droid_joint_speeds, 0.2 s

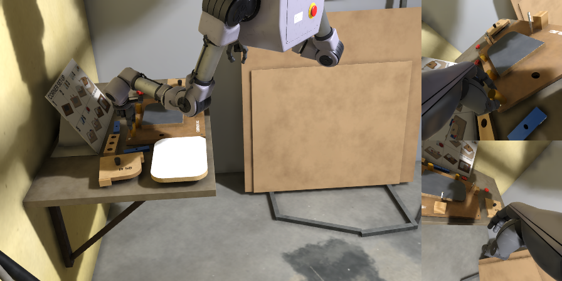R joints -16 27 134 19 -78 15, 385 -327 207, 0 0 -100, 100 9 0, 38, tips 15 20 124, 23 73 126, 5 74 125, -11 40 66, -27 38 59. L joints 19 0 79 29 -74 -52, 549 189 66, 0 0 -100, -65 76 0, 9, tips 15 -30 124, 22 -63 125, 5 -45 63, -12 -43 56, -28 -40 51. Torso joints 658. Base. Camera -690 1211 876, 55 -67 -50, -79 -61 -5

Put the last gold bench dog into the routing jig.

[0.00, -0.02, 0.00, -0.01, -0.01, -0.01, 0.60, 0.000, 0.000, 0.000, 0.000, 0.000, 0.000, 0.000, 0.000, 0.000, 0.000, 0.000, 0.000, 0.000, 0.000, 0.000, 0.00, 0.01, 0.00, 0.00, 0.00, 0.00, 1.00, 0.000, 0.000, 0.000, 0.000, 0.000, 0.000, 0.000, 0.000, 0.000, 0.000, 0.000, 0.000, 0.000, 0.000, 0.000, 0.000, -0.172, -0.199, -0.01]
